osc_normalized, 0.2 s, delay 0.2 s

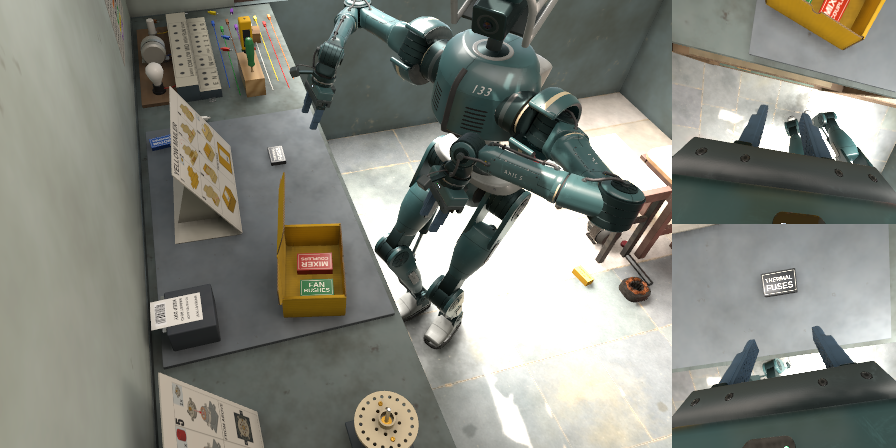R 320 -380 147, 30 -10 -95, -33 -94 -1, 76. L 373 179 211, 24 -10 -97, -37 -93 1, 44. Base. Camera 1092 718 1148, -42 -52 -74, -79 61 2

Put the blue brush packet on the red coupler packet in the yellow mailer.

[0.000, 0.000, 0.000, 0.000, 0.000, 0.000, -0.38, 0.000, 0.000, 0.000, 0.000, 0.000, 0.000, 0.20, -0.065, -0.203, 0.090]
